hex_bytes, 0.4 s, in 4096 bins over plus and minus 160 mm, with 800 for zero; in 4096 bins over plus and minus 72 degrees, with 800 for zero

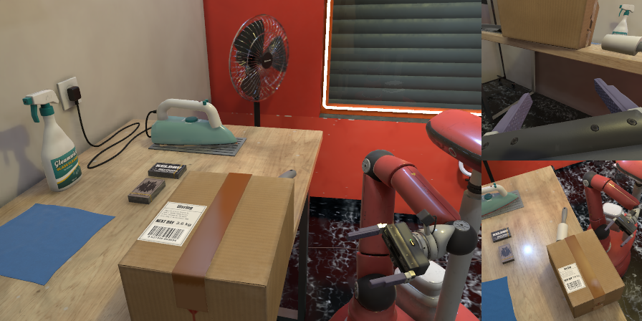R 237 581 676, -98 7 -18, -19 -33 92, 106. Camera 1411, -2 44 90, 100 5 0

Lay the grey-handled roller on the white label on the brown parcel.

87589D91884A78799D1C2
